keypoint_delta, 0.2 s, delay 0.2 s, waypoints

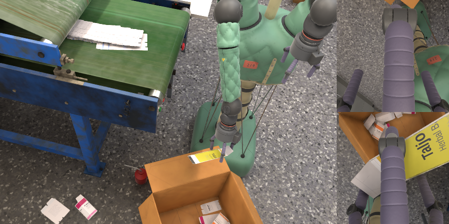R 301 1145 652, -2 95 -32, -93 -13 -34, 82. L 463 720 726, 0 100 0, -98 0 19, 102. Camera 1979, 5 80 60, 100 -6 0

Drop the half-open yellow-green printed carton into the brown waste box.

R524561486494501501503502504 L500500500
